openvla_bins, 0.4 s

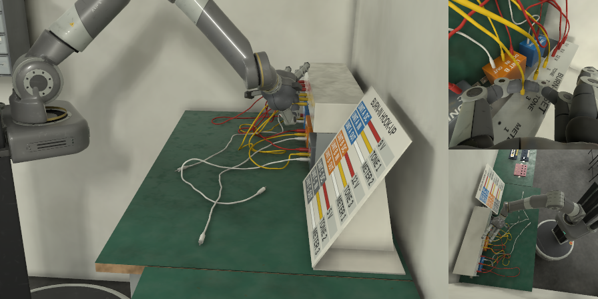R 217 -134 1564, 49 24 83, 5 -97 25, 0, tips 0 -13 157, 30 116 165, 0 10 159, -30 118 163. Base. Camera 560, 0 -94 -35

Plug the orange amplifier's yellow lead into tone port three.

132 128 127 128 128 128 0 128 128 128 128 123 132 128 127 128 128 123 132 128 128 128
